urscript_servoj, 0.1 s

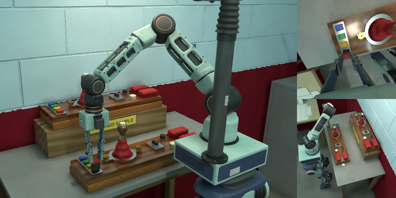R joints -17 45 58 107 -46 55 95, 269 408 134, -1 0 -100, 1 -100 0, 29. Torso joints 399. Base. Camera -780 907 751, 77 -55 -32, -57 -82 3
servoj([-0.2941, 0.7914, 1.0053, 1.8645, -0.8041, 0.9651, 1.6606])
rq_move(202)
set_torso([0.399])
set_base([0.000, 0.000, 0.0000])

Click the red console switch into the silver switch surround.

servoj([-0.2962, 0.7957, 1.0023, 1.8593, -0.8055, 0.9661, 1.6585])
rq_move(217)
